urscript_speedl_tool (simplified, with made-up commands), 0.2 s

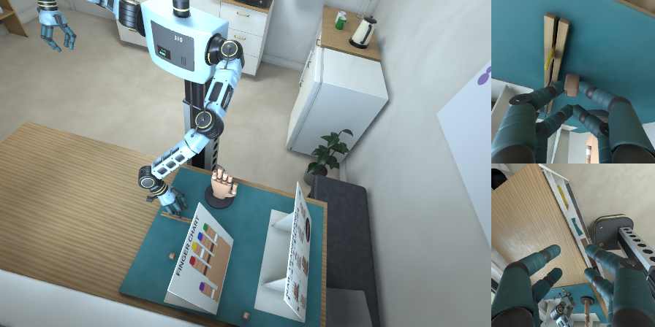R -674 641 1017, 3 98 -21, 58 15 80, 31, tips 19 -24 131, 19 24 131, -19 23 131, -19 -24 131. L -126 1008 499, 54 83 -12, -4 16 99, 12, tips 18 12 130, 19 -16 130, -19 -5 130, -19 5 130. Base. Camera 1051, 12 79 60, 99 -15 0

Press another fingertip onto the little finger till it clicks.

right: speedl(in_tool([0.000, 0.000, 0.000, 0.00, 0.00, 0.00]), a=5)
right: rq_move(183)
right: set_thumb([0.000, 0.000, 0.000])
right: set_index([0.000, 0.000, 0.000])
right: set_middle([0.000, 0.000, 0.000])
right: set_ring([0.000, 0.000, 0.000])
left: speedl(in_tool([-0.016, -0.003, -0.028, 0.00, 0.00, 0.00]), a=5)
left: rq_move(255)
left: set_thumb([0.000, -0.019, -0.017])
left: set_index([0.000, 0.022, -0.027])
left: set_middle([0.000, 0.020, -0.027])
left: set_ring([0.000, -0.020, -0.027])
set_base([0.000, 0.000, 0.00])
